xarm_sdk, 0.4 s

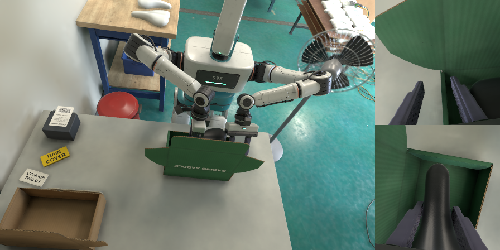R 454 -102 950, 16 -3 -99, -99 -3 -16, 53. L 508 101 927, 66 4 -75, 6 -100 0, 50. Base. Camera 952 -205 1781, -58 8 -81, -3 99 12
right.set_servo_cartesian([454.1, -102.2, 950.1, -171.1, -2.2, -88.5])
right.set_gripper_position(354)
left.set_servo_cartesian([508.3, 100.7, 927.5, 179.6, -41.1, 3.6])
left.set_gripper_position(334)
base.move(0.0, 0.0, 0.0)

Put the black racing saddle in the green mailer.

right.set_servo_cartesian([460.2, -93.5, 954.0, -169.9, -0.1, -91.1])
right.set_gripper_position(282)
left.set_servo_cartesian([499.0, 110.7, 930.7, 179.7, -41.0, 2.8])
left.set_gripper_position(363)
